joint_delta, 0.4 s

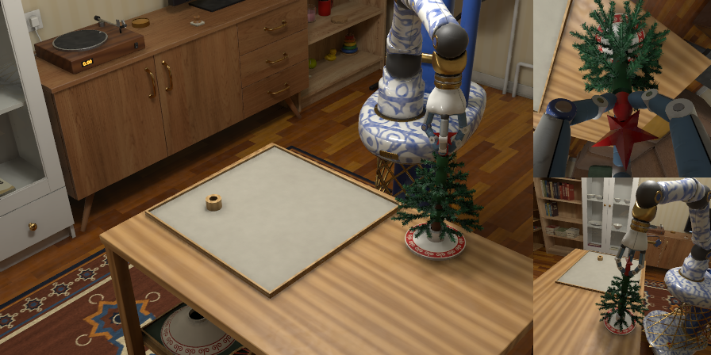R joints -19 30 20 69 -11 74 -38, 528 303 279, 13 6 -99, 24 97 9, 14, tips 0 -15 145, 14 8 145, -12 6 144. Torso joints 462. Base. Camera 1951 726 1123, -71 -46 -53, -51 86 -5

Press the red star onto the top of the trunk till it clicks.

R500500500493500506499487t500514493i481490489m517491489 B500500500
